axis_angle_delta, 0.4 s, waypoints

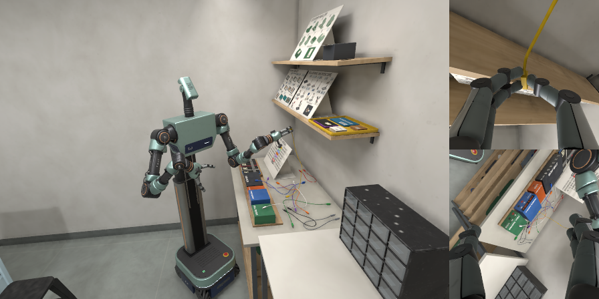R 363 -128 1166, 1 71 -70, -23 69 69, 126, tips 0 -75 146, 12 74 147, -12 74 147. L 516 475 1333, 35 91 22, -78 41 -47, 3, tips 0 11 144, 12 -9 146, -12 -9 147. Base. Camera 1375 -833 1800, -72 60 -35, 66 74 -8

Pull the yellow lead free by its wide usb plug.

right position: 0.1 -0.1 0.0
left position: -2.7 -3.4 5.2; rotation: 0.43 0.90 -0.05 8.4; gripper: 0.0; thumb: 0.0 -1.2 -0.5; index: 0.0 1.1 -0.5; middle: 0.0 1.0 -0.5
base: 0.0 0.0 0.0
